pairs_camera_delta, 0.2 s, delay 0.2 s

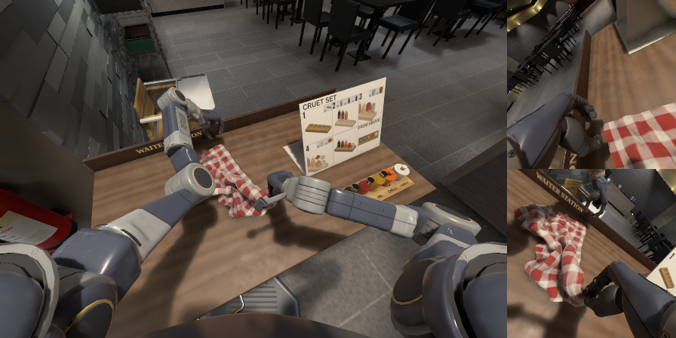R 69 89 606, 0 58 82, -31 -78 55, 0, tips 14 39 124, 24 47 125, 6 48 124, -10 43 56, -22 42 51. L -167 -150 786, 0 58 81, -68 60 -43, 32, tips 15 -23 124, 24 -71 125, 6 -70 126, -10 -40 66, -22 -39 60. Base. Head 0 54. Camera 1453, 0 -58 -81

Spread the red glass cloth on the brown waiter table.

R: position x=+0 y=+0 z=+0 thumb thumb_x=+4 thumb_y=+31 thumb_z=-15 index index_x=-6 index_y=-14 index_z=-7 middle middle_x=-1 middle_y=-13 middle_z=-8 ring ring_x=+0 ring_y=+0 ring_z=+0 little little_x=+0 little_y=+0 little_z=+0 | L: position x=+0 y=+11 z=+14 rotation rx=+0.1 ry=+0.0 rz=-0.2 grip=-1 thumb thumb_x=+0 thumb_y=+0 thumb_z=+0 index index_x=+0 index_y=+0 index_z=+0 middle middle_x=+0 middle_y=+0 middle_z=+0 ring ring_x=+0 ring_y=+0 ring_z=+0 little little_x=+1 little_y=+0 little_z=+0 | base forward=+0 left=+0 turn_left=+0.0
